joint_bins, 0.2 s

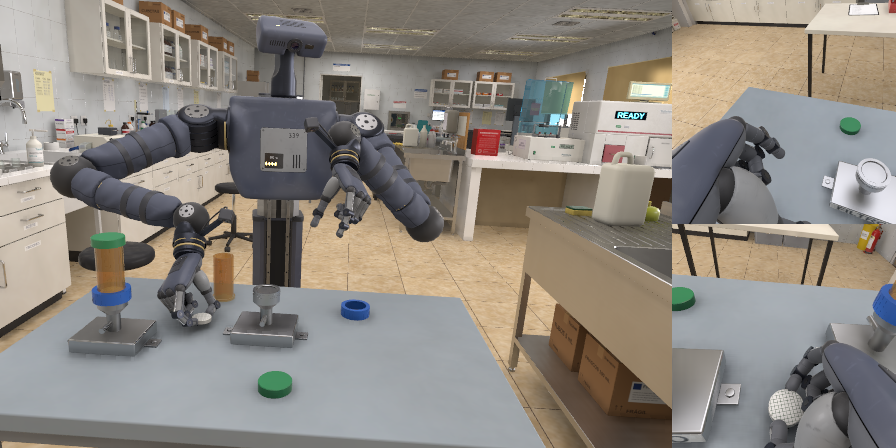R joints 60 52 -86 116 19 -65 121, 548 -170 7, 25 41 -88, 85 -53 0, 18, tips 17 24 107, 17 69 108, 6 45 63, -10 42 56, -22 42 51. L joints 48 23 -42 128 22 -109 92, 510 64 188, 23 -44 -87, -89 -46 0, 47, tips 15 -5 125, 15 -89 126, 6 -44 74, -10 -40 66, -22 -39 60. Torso joints 690. Base. Camera 1373 -81 408, -95 18 -24, 17 98 5

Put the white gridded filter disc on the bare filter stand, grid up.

138 119 130 133 137 108 133 40 128 127 128 128 129 128 128 128 130 128 128 129 129 127 130 128 128 128 128 128 128 128 124 128 128 128 128 128 128 128 128 128 128 128 128 128 128 128 128 128 128 128
